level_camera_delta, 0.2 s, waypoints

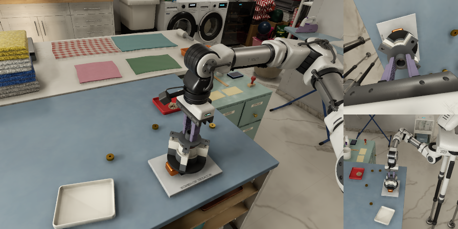R 84 425 485, 0 100 0, -50 0 87, 27. Base. Camera 582, 4 60 80, 100 -7 0

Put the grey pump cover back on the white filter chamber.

R500511500500500500473 B500500500
